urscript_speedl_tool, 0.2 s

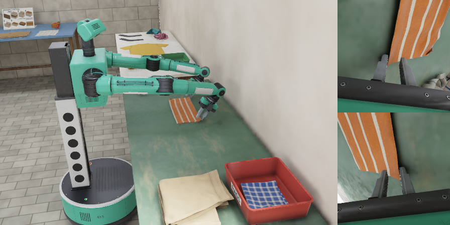R 170 944 1813, -53 84 -9, 83 54 12, 24. L 119 945 2156, -55 83 -8, -83 -55 -12, 24. Base. Camera 968, -1 45 89, 100 3 0

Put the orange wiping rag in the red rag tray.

speedl(in_tool([0.000, 0.022, -0.026, -0.23, 0.00, 0.00]), a=5) # right
rq_move(199) # right
speedl(in_tool([-0.003, -0.018, -0.023, 0.23, 0.01, 0.01]), a=5) # left
rq_move(199) # left
set_base([0.000, 0.000, 0.00])
